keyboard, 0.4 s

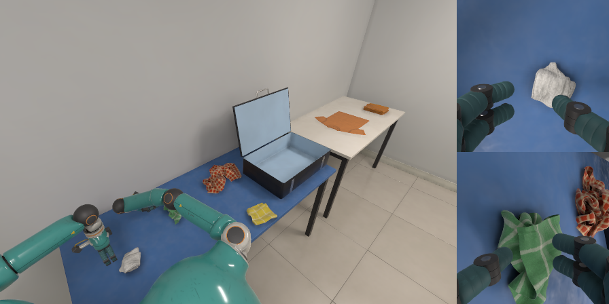R -407 929 870, 50 59 64, 59 -77 24, 36, tips 0 -28 146, 12 26 147, -12 26 147. L -480 809 486, 0 100 1, -64 -1 76, 35, tips 0 27 145, 12 -25 147, -12 -25 147. Base. Camera 1011, -1 56 83, 100 1 0

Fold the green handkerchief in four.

R> d15 f27 w13 x1
